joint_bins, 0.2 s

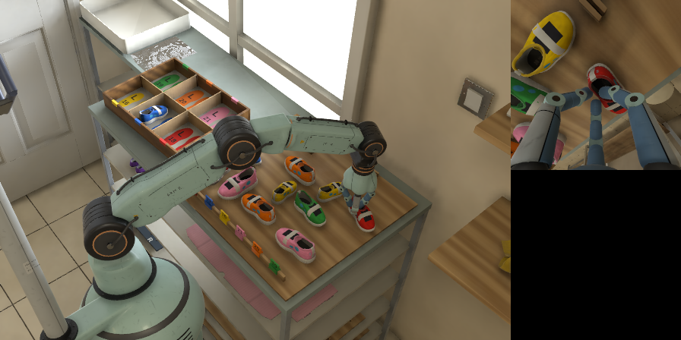R joints 114 60 51 11 74 54, -295 -618 872, 1 1 -100, -99 -15 -1, 12, tips 0 -14 146, 13 7 147, -12 7 147. Torso joints 165. Base. Camera -960 319 2144, 53 -45 -71, -64 -77 1

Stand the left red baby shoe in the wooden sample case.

128 128 128 128 128 128 22 128 127 128 128 128 128 128 128 128 128 128 128 128
